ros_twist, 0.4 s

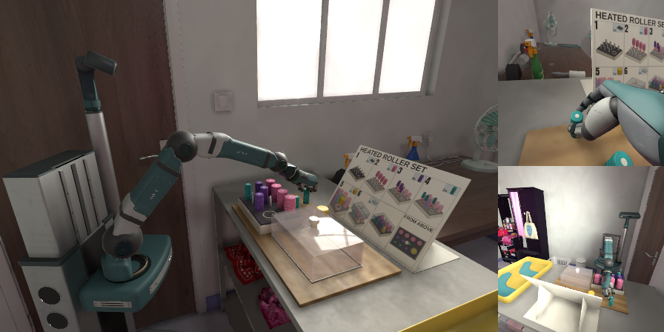R 677 375 75, 9 57 -82, 99 -15 0, 13, tips 15 26 124, 16 66 126, 6 43 74. Base. Camera 501 -704 550, -6 95 -32, 100 5 -2

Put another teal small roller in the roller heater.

twist: {linear: {x: -0.029, y: -0.013, z: 0.101}, angular: {x: 0.00, y: 0.00, z: 0.00}}
gripper: {position: 0.000}
thumb: {thumb_x: 0.002, thumb_y: 0.032, thumb_z: -0.007}
index: {index_x: 0.003, index_y: -0.032, index_z: -0.010}
middle: {middle_x: 0.001, middle_y: 0.000, middle_z: -0.011}
cmd_vel: {linear: {x: 0.000, y: 0.000}, angular: {z: 0.000}}
